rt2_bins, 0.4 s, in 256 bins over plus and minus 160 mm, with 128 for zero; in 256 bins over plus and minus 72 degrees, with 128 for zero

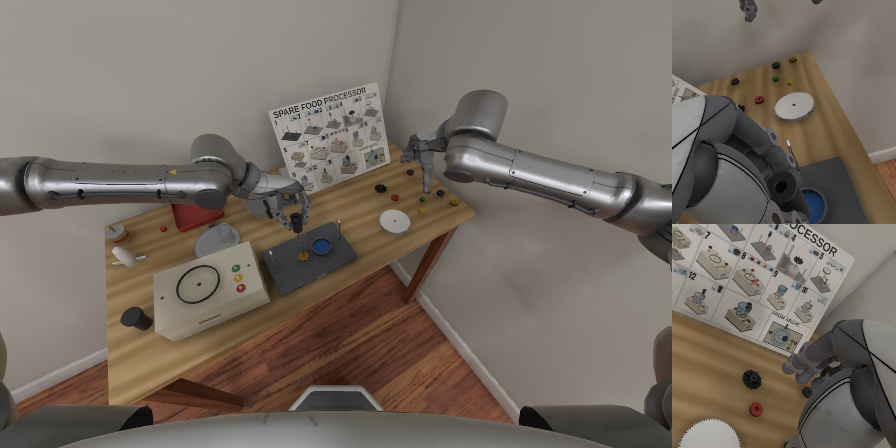R 641 -202 243, 0 0 -100, 98 20 0, 104, tips 9 -10 133, 25 112 135, 6 113 135, -11 113 131. L 530 98 185, -25 -19 -95, -63 78 1, 19, tips 15 -31 134, 26 -66 136, 7 -67 135, -11 -45 64. Base. Head 0 52. Camera 131 0 682, 62 0 -79, 0 -100 0

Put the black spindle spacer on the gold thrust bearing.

0 128 128 128 128 128 128 0 128 128 128 128 128 128 128 128 128 128 128 128 128 128 81 128 128 128 247 128 128 128 128 128 128 128 128 128 128 128 128 128 128 128 128 128
